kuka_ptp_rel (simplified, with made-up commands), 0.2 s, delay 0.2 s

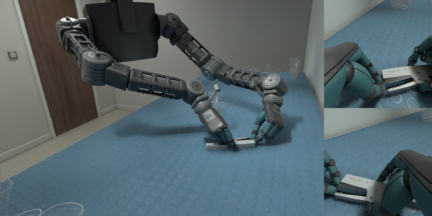R joints 65 -3 -101 64 -159 60 -50, 597 161 16, 22 45 -87, 90 -43 0, 24, tips 15 20 124, 16 74 125, 7 45 63, -10 43 56. L joints 32 28 -19 61 77 -64 -18, 625 244 17, -20 -54 -82, -94 35 0, 0, tips 15 -39 124, 16 -57 125, 6 -44 68, -10 -41 60. Torso joints 343. Base. Camera 1071 -292 365, -87 38 -31, 42 90 -9

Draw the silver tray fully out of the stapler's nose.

R: GRIP(9.0)
R: SET_thumb({thumb_x 1.1, thumb_y 0.0, thumb_z -0.1})
L: PTP_REL {A1 0.72, A2 0.06, A3 0.26, A4 -1.50, A5 0.43, A6 -0.44, A7 -1.14}
L: GRIP(0.4)
L: SET_middle({middle_x 0.0, middle_y -0.1, middle_z -1.3})
